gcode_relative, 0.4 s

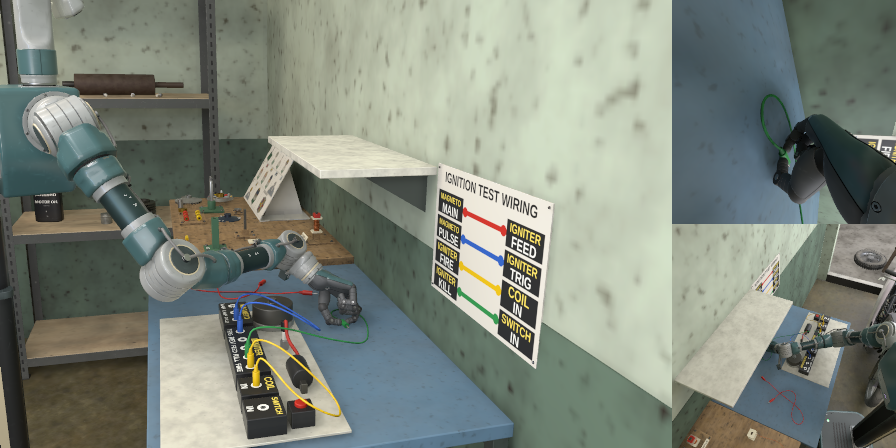R 579 -385 0, -12 -58 -81, 98 -19 0, 1, tips 18 35 106, 19 58 107, 6 44 67, -10 40 59, -21 40 54. Base. Camera -232 -1448 584, 57 78 -25, 81 -59 2

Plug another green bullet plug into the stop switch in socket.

G91 G1 X-4.3 Y-16.0 Z44.5 A4.1 B-6.3 C-4.6 S0.6
M100 (thumb) -1.4 -5.8 4.3
M100 (index) -1.4 5.8 3.4
M100 (middle) 0.1 1.1 -3.5
M100 (ring) 0.1 0.9 -1.7
M100 (little) -0.5 1.6 -3.0
